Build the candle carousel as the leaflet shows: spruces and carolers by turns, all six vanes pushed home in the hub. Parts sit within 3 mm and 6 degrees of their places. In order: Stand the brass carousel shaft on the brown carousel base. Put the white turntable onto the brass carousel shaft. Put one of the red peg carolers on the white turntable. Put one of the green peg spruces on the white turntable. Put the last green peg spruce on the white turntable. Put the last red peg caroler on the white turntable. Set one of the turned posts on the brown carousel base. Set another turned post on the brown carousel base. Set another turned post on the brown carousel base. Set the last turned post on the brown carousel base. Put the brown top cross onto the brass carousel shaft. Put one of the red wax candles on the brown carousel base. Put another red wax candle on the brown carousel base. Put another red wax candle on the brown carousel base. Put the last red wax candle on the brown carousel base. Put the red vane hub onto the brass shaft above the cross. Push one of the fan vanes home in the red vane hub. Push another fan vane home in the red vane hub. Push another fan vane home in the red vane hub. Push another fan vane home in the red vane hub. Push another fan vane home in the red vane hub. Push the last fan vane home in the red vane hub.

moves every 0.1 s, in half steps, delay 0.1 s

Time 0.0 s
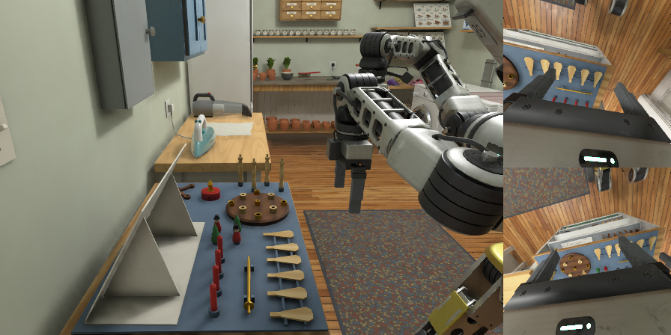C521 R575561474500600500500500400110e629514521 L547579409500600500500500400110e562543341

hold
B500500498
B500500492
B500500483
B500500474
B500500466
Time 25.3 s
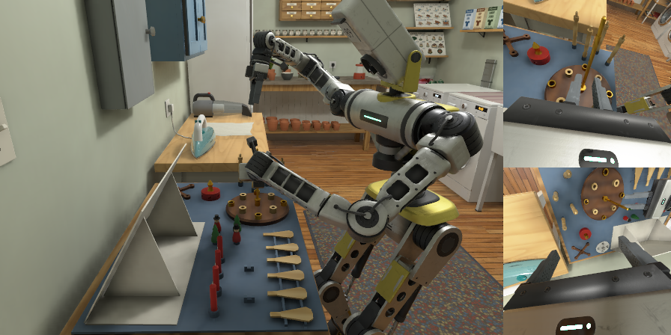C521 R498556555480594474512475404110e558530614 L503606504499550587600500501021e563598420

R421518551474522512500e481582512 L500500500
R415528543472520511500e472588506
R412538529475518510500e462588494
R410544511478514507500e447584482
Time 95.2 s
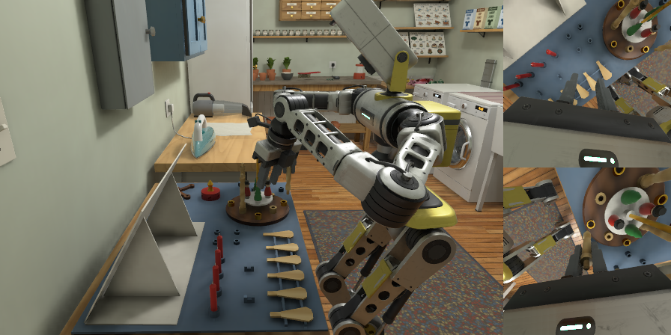C521 R527606510500600501400500506016e528559581 L508589451477594526576500565033e559565383

R437508440497488501500
R446508462497492501500
R464506482499494502500
hold
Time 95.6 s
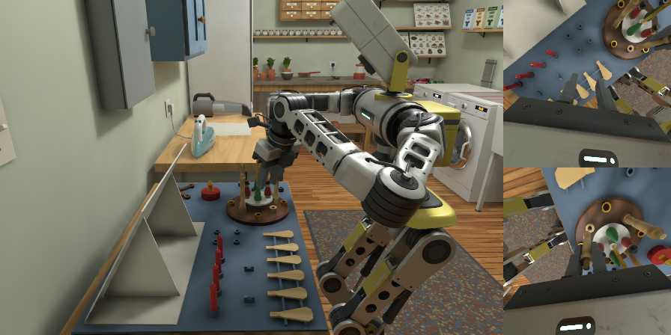C521 R517608500500600501400500499016e525559571 L508589451477594526576500565033e559565383

hold
R499500502
hold
hold
R500500500
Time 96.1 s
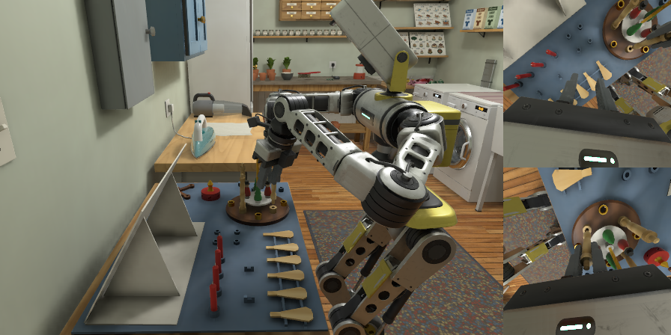C521 R516608500500600501400500498016e525559571 L508589451477594526576500565033e559565383

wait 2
R500510500
R500518500499500497500
R500522500
R498518499
R498516499
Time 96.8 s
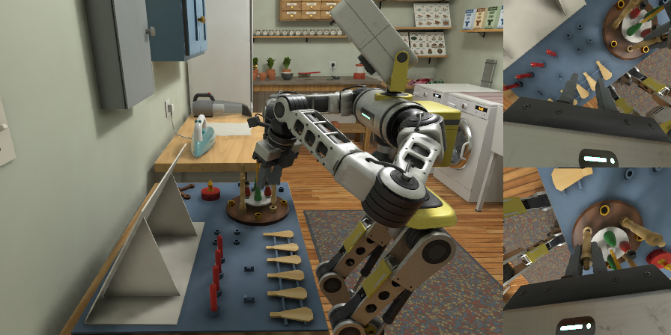C521 R516611500501600500400501498016e526561571 L508589451477594526576500565033e559565383

R500518500
R500518500
R500514500
R500508500
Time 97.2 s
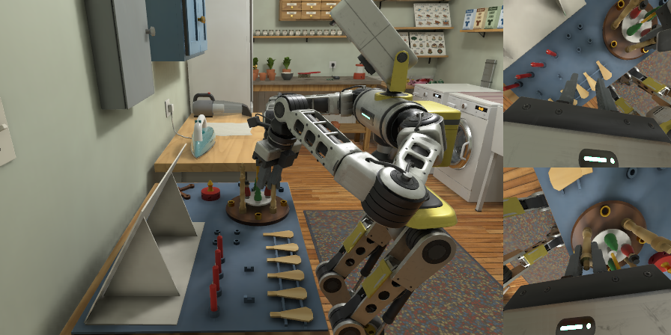C521 R516614500501600500400501498016e526563571 L508589451477594526576500565033e559565383

hold
hold
R500502500500500500520
hold
hold
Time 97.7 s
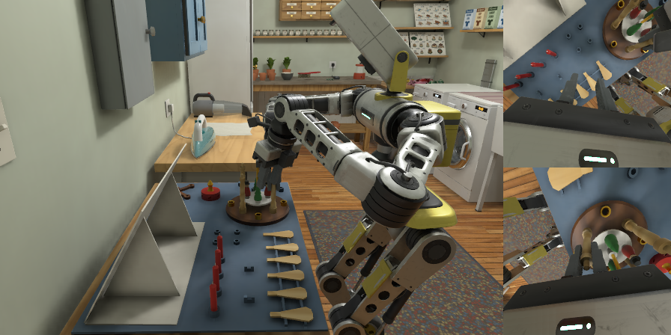C521 R516615500501600500400501499031e526563571 L508589451477594526576500565033e559565383

hold
R500488500
R500468500
R500448500
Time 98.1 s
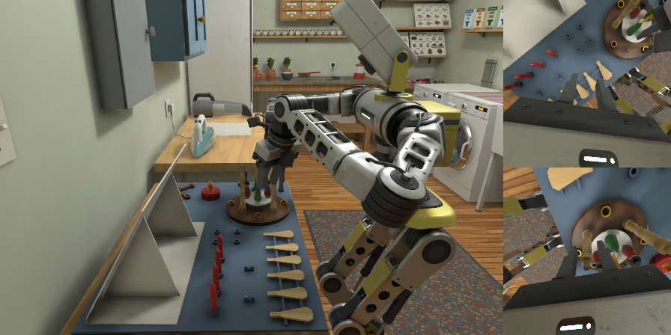C521 R516615500501600500400501499036e526563571 L508589451477594526576500565033e559565383

R500436500
R500432504500502500500
R504434512500504500500
R510444536502510501500
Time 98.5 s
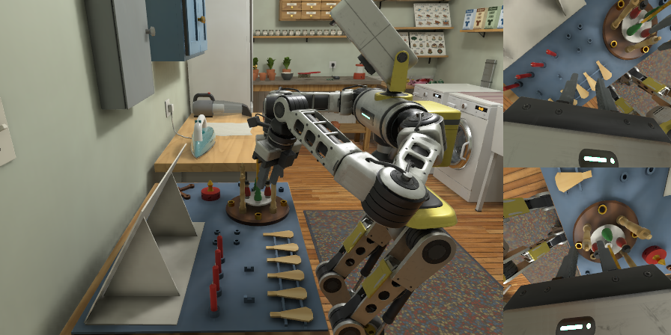C521 R516602500501600500400501499036e525556571 L508589451477594526576500565033e559565383

R519458569502520501500e522458566
R527468593500528500500e537460595
R531472606498532499500
R530474608501532498500
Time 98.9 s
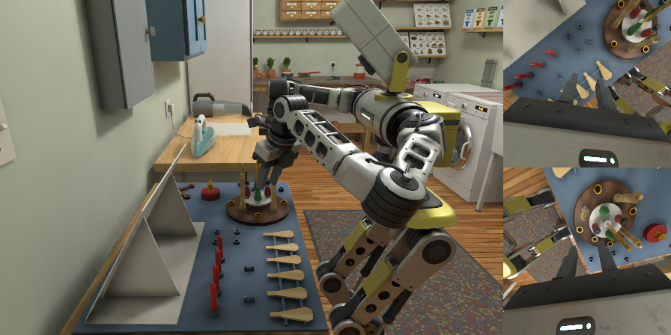C521 R520591516500600500401500515036e532548589 L508589451477594526576500565033e559565383

R530476608501532498500
R524482607501532498500
R516494611500534500500
R498516606502538501500
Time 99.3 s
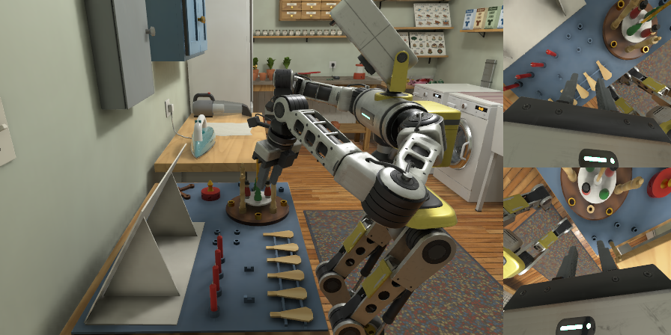C521 R525587539500600499407500538036e547549609 L508589451477594526576500565033e559566383

R478540597503538499500
R461558581501536498500
R451568567500532500500
R458560550502524501500
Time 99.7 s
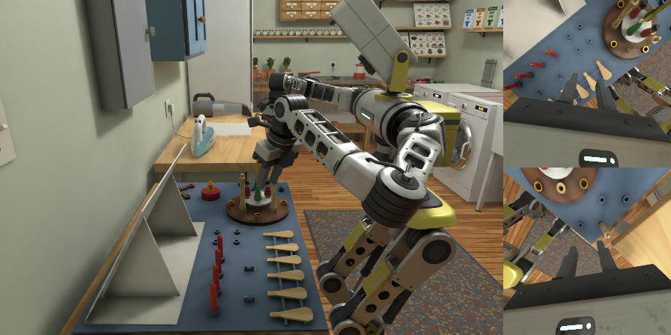C521 R521594556500600499419501559036e557553617 L508589451477594526576500565033e559566383

R468546535502518501500
R480526520
R490512509502504501500
R497502501
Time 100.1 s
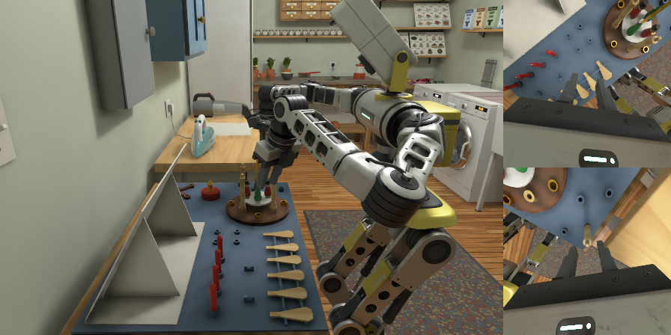C521 R514604564500600500428500570036e560557619 L508589451477594526576500565033e559566383

hold
hold
hold
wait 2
R503522499e503498503
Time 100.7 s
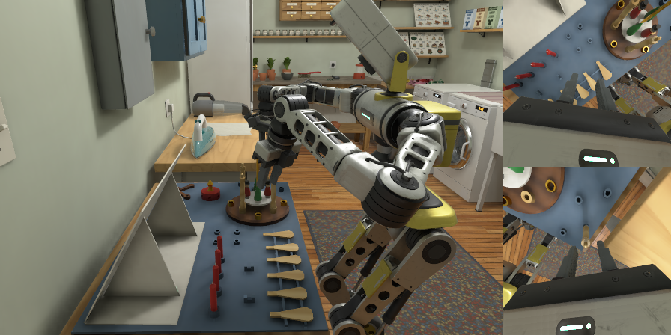C521 R513604564500600501428500570036e559557619 L508589451477594526576500565033e559566383

R503544499
R503554499
R504554500
R503548499
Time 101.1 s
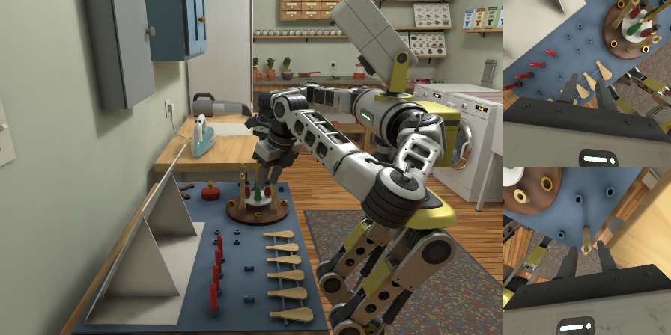C521 R514612564500600501429500570036e560558619 L508589451477594526576500565033e559566383

R500538500
R500522500
hold
hold
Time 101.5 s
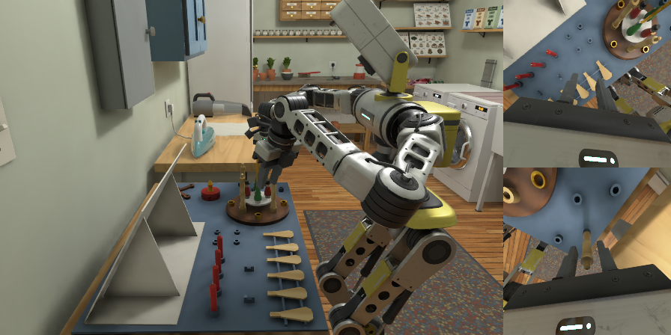C521 R514620564500600501428500570036e560561619 L508589451477594526576500565033e559566383

hold
R500500500498500499464
hold
hold
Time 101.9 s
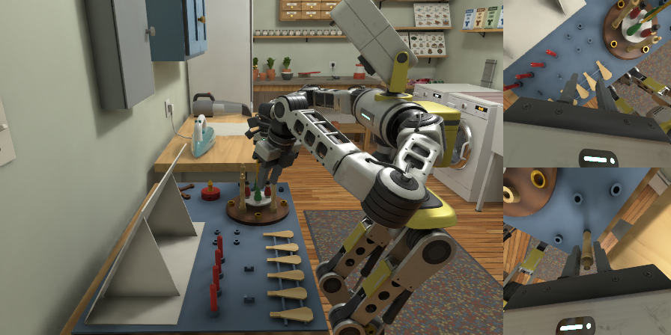C521 R514620564501600500428500570017e560561620 L508589451477594526576500565033e559566383

hold
R500488500
R500470500
R500456489502504501500
R501452470502512501500
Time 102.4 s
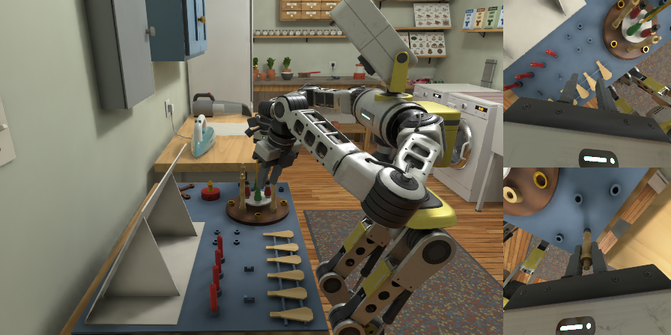C521 R514616564500600500429500570016e560559619 L508589451477594526576500565033e559566383

R500458444500520500500
R501470419500530500500
R502480404500536500500
R504482399500538500500e431490440
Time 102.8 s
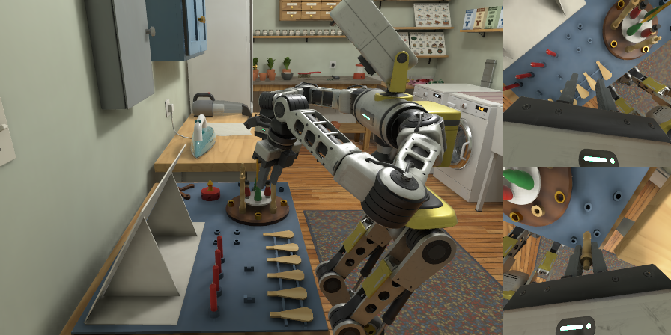C521 R514609553500600500439500579016e552558614 L508589451477594526576500565033e559566383

R503488401500536500500e436490437
R501498406500534500500e440494432
R502506422500530500500
R502508445500522500500
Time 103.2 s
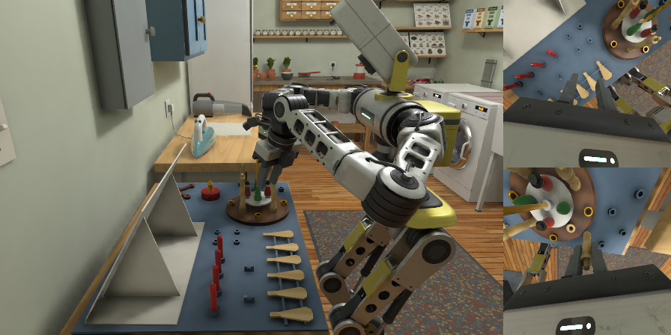C521 R516607530500600501465499594016e536557597 L508590451477594526576500565033e559566383

R501506468498514499500
R501504487
hold
hold
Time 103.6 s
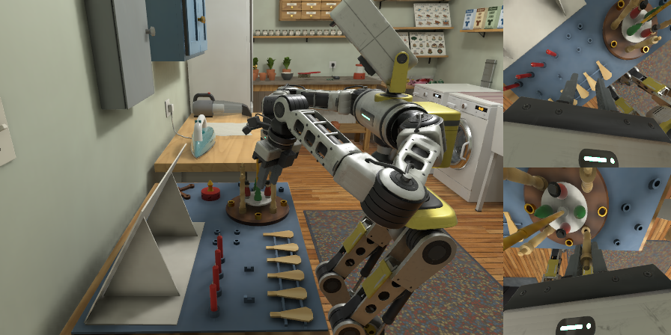C521 R516608524501600501473500596016e534557594 L508589451477594526576500565033e559566383

R500500500
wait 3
R503510499499500502500
R506518496497500501500
R505520498
R503518499
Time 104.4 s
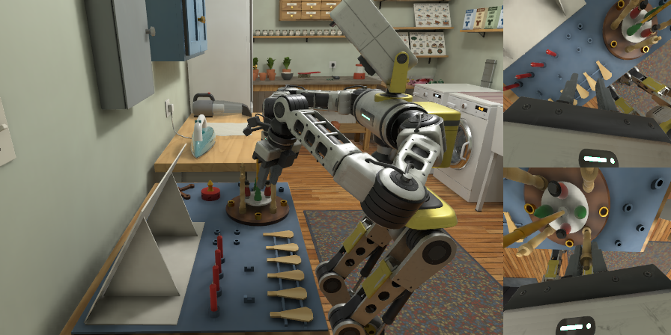C521 R516609524500600500473500596016e534558594 L508589451477594526576500565033e559566383

R500518500
R500518500
R500518500
R500516500
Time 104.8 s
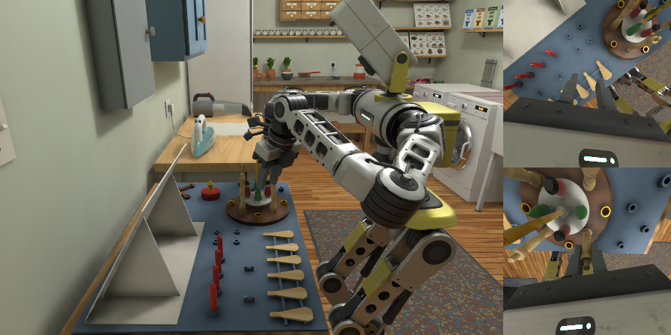C521 R517614524500600499473501596016e535561594 L508589451477594526576500565033e559566383

hold
hold
R500502500500500500527
hold
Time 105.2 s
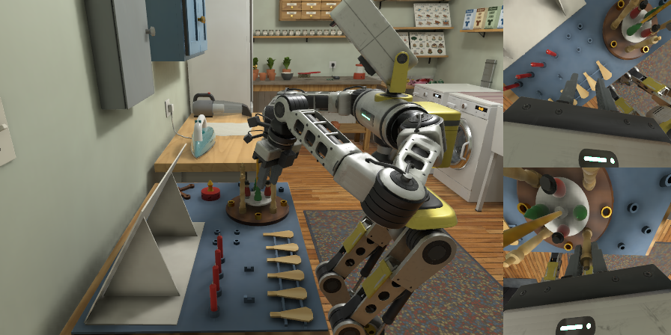C521 R517615524500600499473501596016e535561594 L508589451477594526576500565033e559566383

hold
hold
R502496501
R508482507
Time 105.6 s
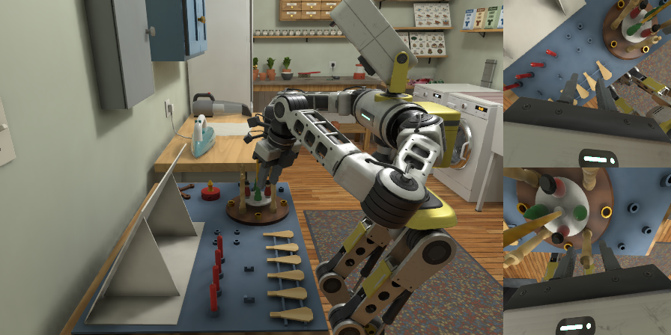C521 R517615524500600499473501596043e535561594 L508589451477594526576500565033e559566383

R515464516
R520450520
R521442525
R510438530499502504500
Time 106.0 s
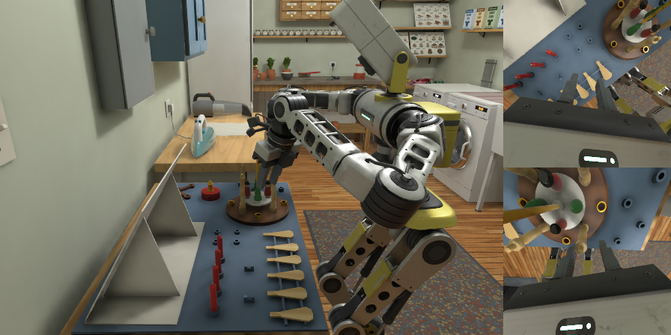C521 R519609527500600499473501596043e536558597 L508589451477594526576500565033e559566383

R492440533499502508500
R453458534498506516500
R415482532495508524500
R395510529496508526500
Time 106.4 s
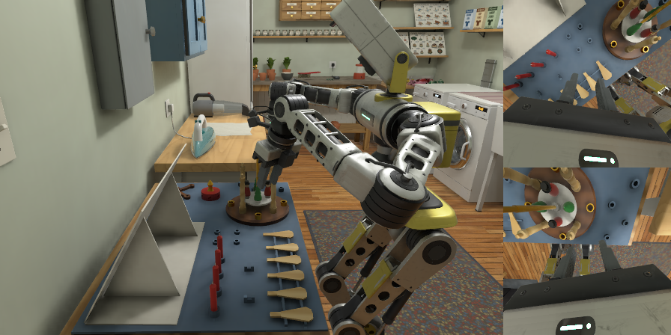C521 R517597533493600498475500597043e541553603 L508589451477594526576500565033e559566383

R391532523499508525500
R390542518499508525500e493514495
R389544516496508526500
R389542518496508528500
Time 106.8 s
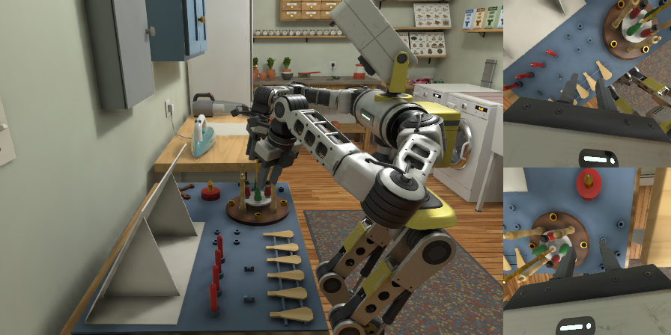C521 R494602538475597497481499598043e541556603 L508589451477594526576500565033e559566383

R390544518498508529500
R391542517498508527500
R389542516498508527500
R389542516498506527500
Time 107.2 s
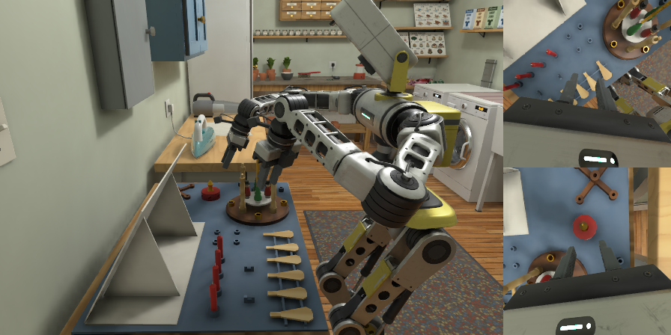C521 R471610542457590496487498599043e539561600 L508589451477594526576500565033e559566383

R391542517498506529500
R390540518496508528500
R393540517496508526500
R396538516498508527500
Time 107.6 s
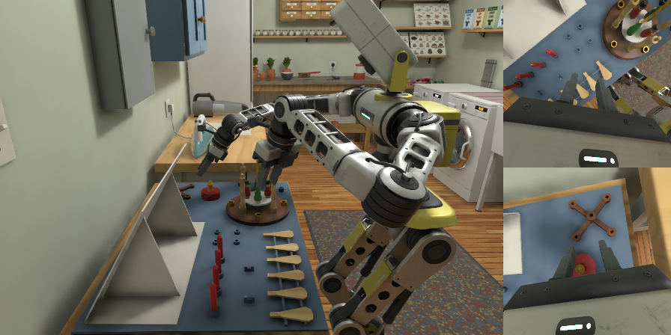C521 R447619545440580497493499600043e535568593 L508589451477594526576500565033e559566383

R403536513499506525500
R426528510499504521500
R450520507499504515500
R475508503
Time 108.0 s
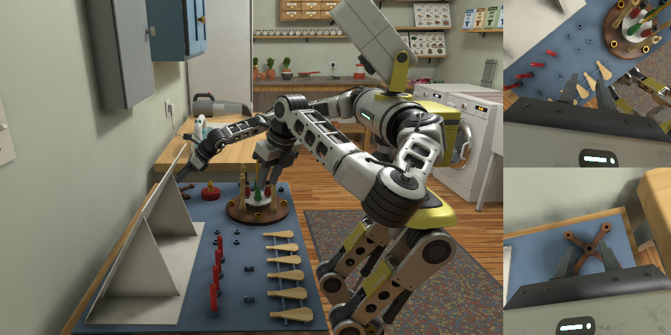C521 R428626548428569499498499600043e531574580 L508589451477594526576500565033e559566383

hold
hold
hold
hold
hold
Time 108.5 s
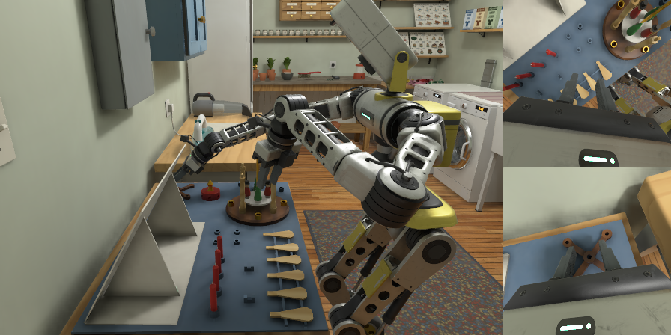C521 R424627548426567500499500600043e530575577 L508589451477594526576500565033e559566383

hold
R501518498
R503536497
R503542497
R503532499
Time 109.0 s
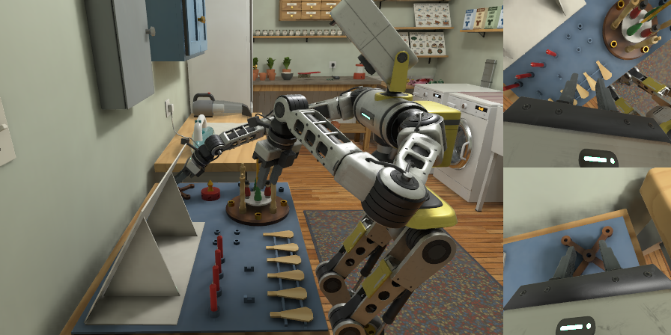C521 R425632548426567500499500600043e530578576 L508589451477594526576500565033e559566383

R500520500
R500506500
hold
hold
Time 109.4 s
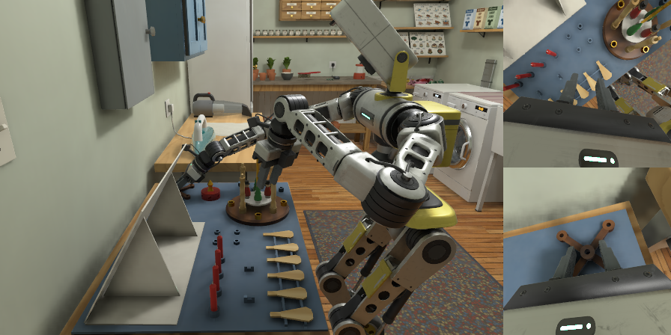C521 R425635548426567499499500600043e530579575 L508589451477594526576500565033e559566383

R500500500500500500460
R500500500500500500460
R500500500500500500468
hold
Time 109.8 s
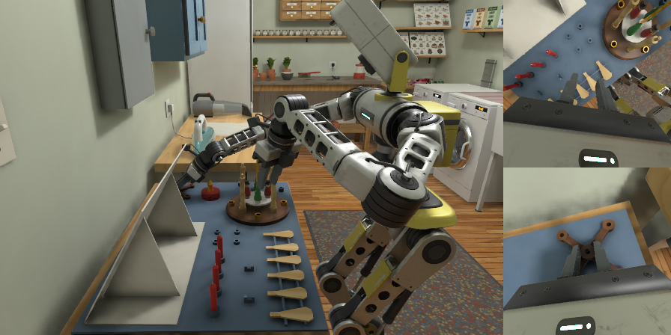C521 R425635548426567500499500600025e530579575 L508589451477594526576500565033e559566383

R500496500
R500478500
R503458499500498500500e497476520
R516444487500488500500e505466543
R536438473500478500500
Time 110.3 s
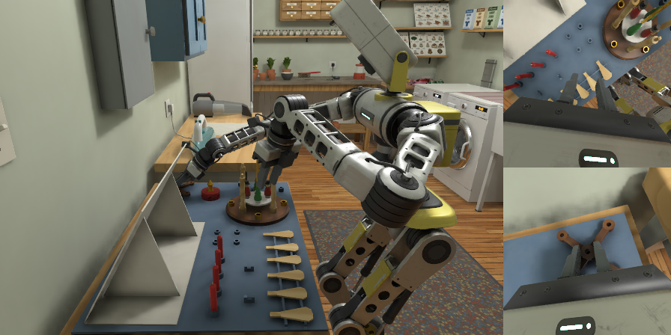C521 R426629547426567498498500600025e530575580 L508589451477594526576500565033e559566383

R552436460498470499500
R561434452500464500500
R566434450500460500500
R568432451498460499500
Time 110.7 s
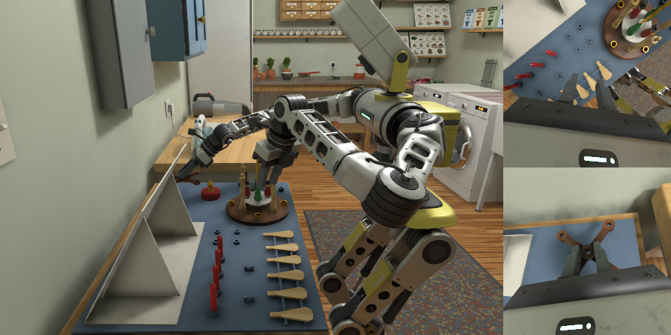C521 R435617541427567485479500598025e534570590 L508589451477594526576500565033e559566383

R568432449498460499500
R567434448500460500500
R568434449500460500500
R568434449501460498500
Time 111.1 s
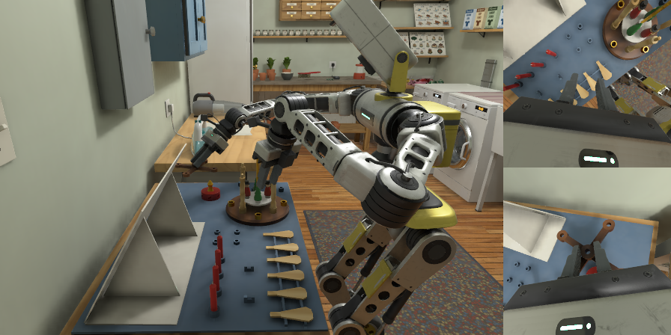C521 R451602529436567462449500586025e539562601 L508589451477594526576500565033e559566383

R568432449500460500500e511466517
R570432451500460500500
R570432451498460499500
R570432451498458499500
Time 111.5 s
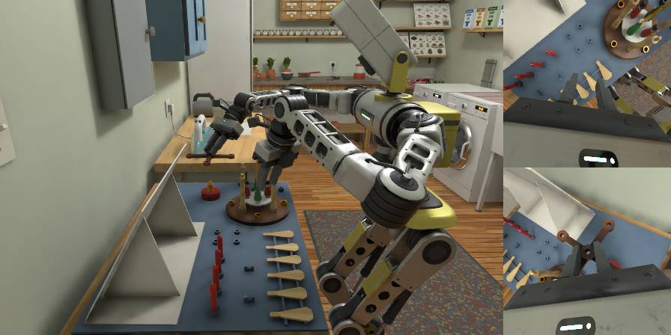C521 R466587519449567446427499568025e541556604 L508589451477594526576500565033e559566383

R573438455500458500500
R575444460500460500500
R579456468500460500500
R583470478500460500500
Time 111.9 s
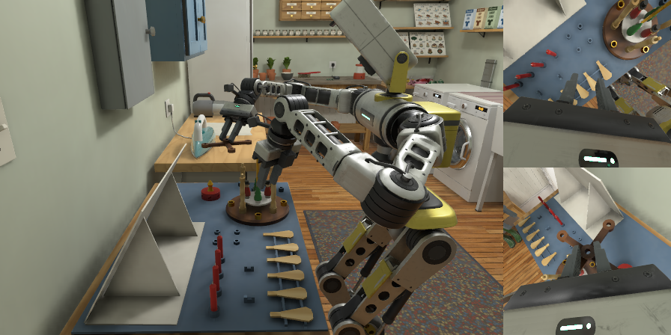C521 R482575511467567433410500544025e542554604 L508589451477594526576500565033e559566383

R588488493500462500500
R591502502498462499500
R592516511499462497500
R588524516501464498500
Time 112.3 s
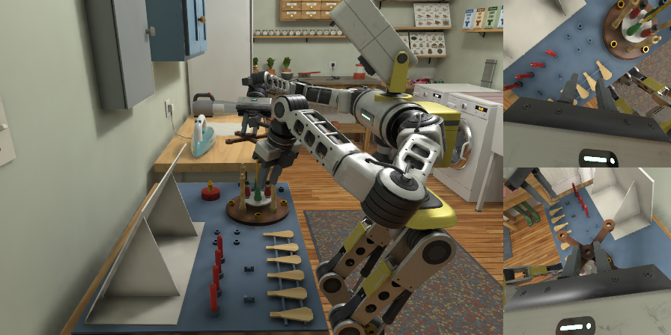C521 R501573510487567427401499517025e547557609 L508589451477594526576500565033e559566383

R570520514500472500500
R548514509500482500500e520504516
R524508505501490498500
hold
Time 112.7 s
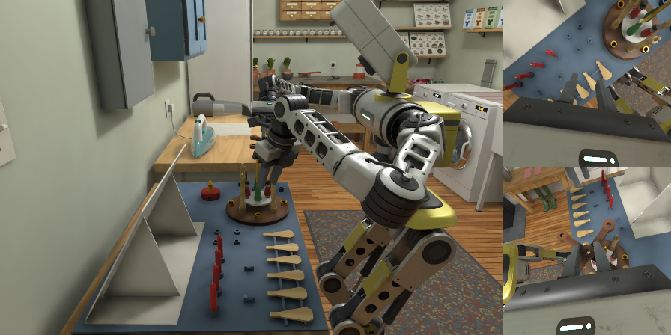C521 R514577513500567426400499499025e551558613 L508589451477594526576500565033e559565383

hold
hold
hold
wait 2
R479500494
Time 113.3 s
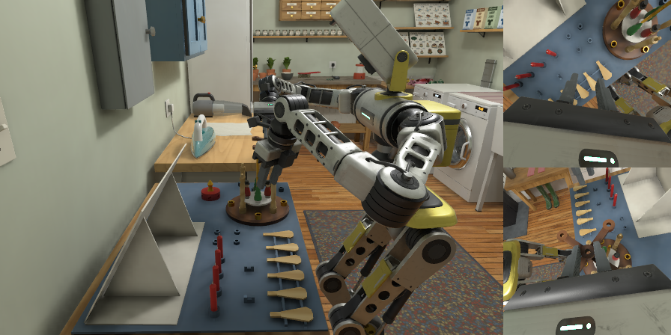C521 R515577513501567426400500498025e551558613 L508589451477594526576500565033e559565383

R459502489
R447506487500502500500
R451508488
R469512492
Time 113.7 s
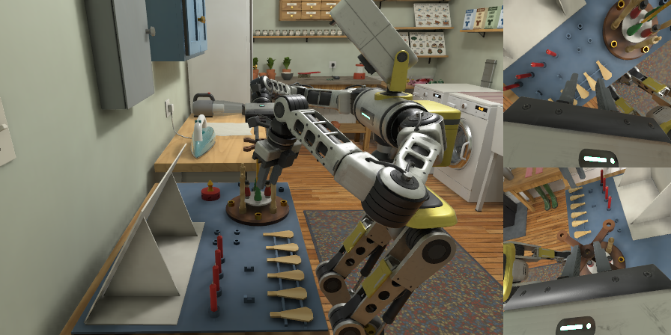C521 R506578510501567426400500499025e546559609 L508589451477594526576500565033e559565383

R488520498
R498522499
R500522500
R500522500
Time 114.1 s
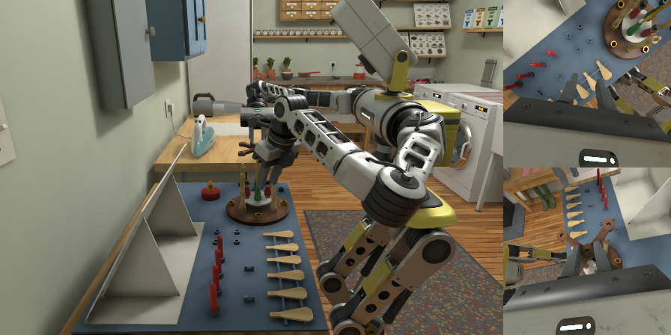C521 R503582510500567426400500499025e545561607 L508589451477594526576500565033e559565383

R499522502
R499522502
R502524501
R503530499
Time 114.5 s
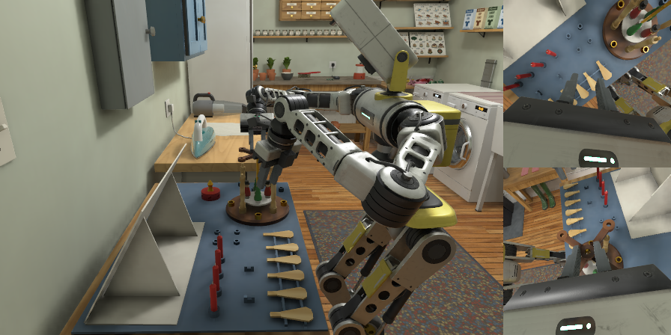C521 R503586510500567426400500500025e545563608 L508589451477594526576500565033e559565383

R500536500
R498540499
R500538500
R500530500
